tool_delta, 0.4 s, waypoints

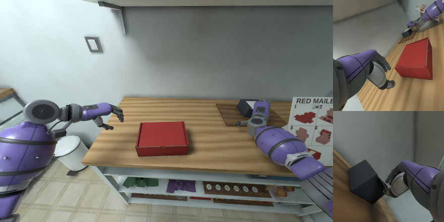R 558 410 517, 71 53 47, 16 -77 62, 17, tips 15 31 124, 21 63 125, 4 64 125, -12 62 121. L -221 348 343, 25 94 23, -70 34 -63, 36, tips 15 -21 124, 21 -72 125, 4 -73 125, -13 -73 122. Base. Head -3 39. Camera 500, 0 63 78, 100 0 0

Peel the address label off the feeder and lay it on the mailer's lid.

R500500500500500500489t500506500i500493501m500494500r500493500 L500500500500500500501t500500500i500500500m500501500r500500500 B500500500 E500500
